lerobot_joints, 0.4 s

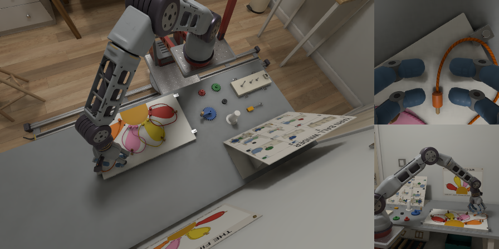R joints 59 47 80 12 40 52, 703 -598 43, 23 -13 -96, -49 -87 0, 24, tips 18 -19 131, 18 21 131, -18 21 131, -18 -21 131. Torso joints 341. Base. Camera 891 -418 790, -27 22 -94, 42 90 9
{"j1.pos": 59.0, "j2.pos": 47.0, "j3.pos": 80.3, "j4.pos": 12.0, "j5.pos": 40.1, "j6.pos": 52.0, "grip.pos": 19, "thumb_x.pos": 18.4, "thumb_y.pos": -18.9, "thumb_z.pos": 130.8, "index_x.pos": 18.4, "index_y.pos": 20.8, "index_z.pos": 130.5, "middle_x.pos": -18.4, "middle_y.pos": 20.5, "middle_z.pos": 130.6, "ring_x.pos": -18.4, "ring_y.pos": -20.6, "ring_z.pos": 130.7, "t1.pos": 341.2, "forward.pos": 0.0, "left.pos": 0.0, "turn_left.pos": 0.0}

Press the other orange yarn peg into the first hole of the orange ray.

{"j1.pos": 59.0, "j2.pos": 47.8, "j3.pos": 80.2, "j4.pos": 12.0, "j5.pos": 39.7, "j6.pos": 51.2, "grip.pos": 17, "thumb_x.pos": 18.4, "thumb_y.pos": -19.4, "thumb_z.pos": 130.3, "index_x.pos": 18.4, "index_y.pos": 17.7, "index_z.pos": 130.5, "middle_x.pos": -18.4, "middle_y.pos": 17.9, "middle_z.pos": 130.6, "ring_x.pos": -18.4, "ring_y.pos": -17.5, "ring_z.pos": 130.7, "t1.pos": 341.2, "forward.pos": 0.0, "left.pos": 0.0, "turn_left.pos": 0.0}
